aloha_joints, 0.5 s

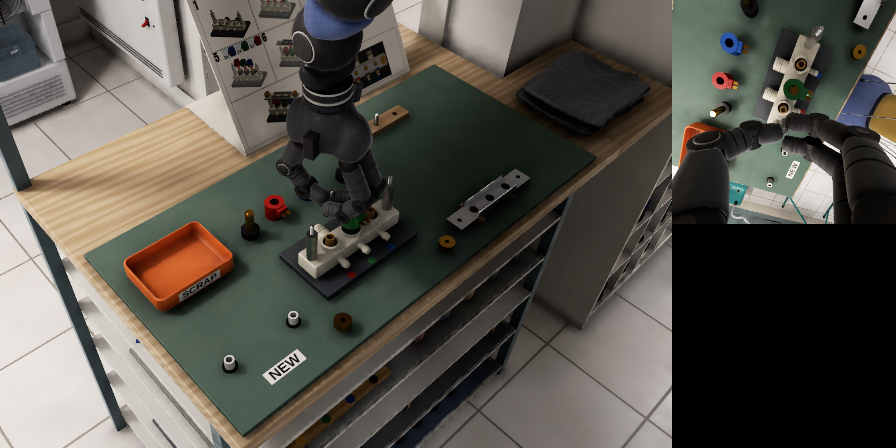R joints 119 14 -115 102 -70 24 -17, 726 31 136, -1 -4 -100, -98 -22 2, 0, tips 0 -12 158, 15 11 160, -15 8 159. Torso joints 605. Base. Camera 297 534 785, 44 -54 -72, -75 -66 4
[2.075, 0.240, -2.005, 1.776, -1.220, 0.424, -0.299, 0.00, 0.000, -0.012, 0.158, 0.015, 0.011, 0.160, -0.015, 0.008, 0.159, 0.605, 0.000, 0.000, 0.000]

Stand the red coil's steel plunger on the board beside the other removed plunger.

[2.106, 0.316, -2.071, 1.712, -1.235, 0.458, -0.458, 0.00, 0.000, -0.011, 0.157, 0.015, 0.008, 0.159, -0.015, 0.009, 0.159, 0.605, 0.000, 0.000, 0.000]
